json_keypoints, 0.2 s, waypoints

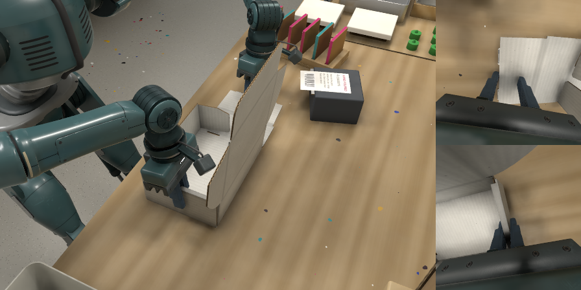R 483 -118 45, 14 0 -99, 7 -100 1, 9. L 452 248 16, 0 -15 -99, -8 -99 15, 38. Base. Camera 777 -486 660, -35 61 -71, 87 50 0
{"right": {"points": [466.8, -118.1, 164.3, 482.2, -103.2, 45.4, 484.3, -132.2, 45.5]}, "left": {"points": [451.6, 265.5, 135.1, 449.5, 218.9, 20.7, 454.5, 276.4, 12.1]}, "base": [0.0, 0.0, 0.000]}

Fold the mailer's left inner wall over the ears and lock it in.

{"right": {"points": [467.1, -117.8, 160.4, 482.4, -107.0, 41.5, 483.8, -126.9, 41.5]}, "left": {"points": [439.3, 271.0, 136.2, 448.9, 215.9, 26.4, 454.3, 270.6, 13.9]}, "base": [0.0, -0.1, 0.000]}
